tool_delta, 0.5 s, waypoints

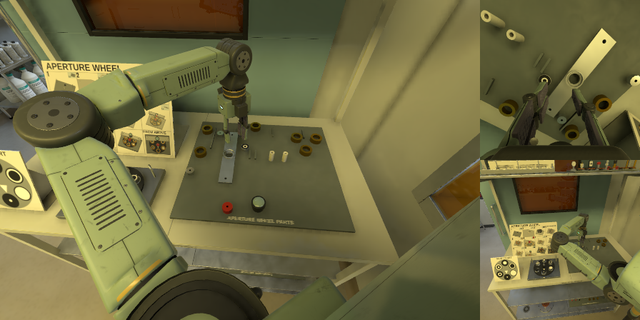R -16 424 500, 0 100 0, -85 0 -53, 43. Base. Camera 1310, 0 74 67, 100 0 0

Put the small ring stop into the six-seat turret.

R507468508501500461500 B500500500
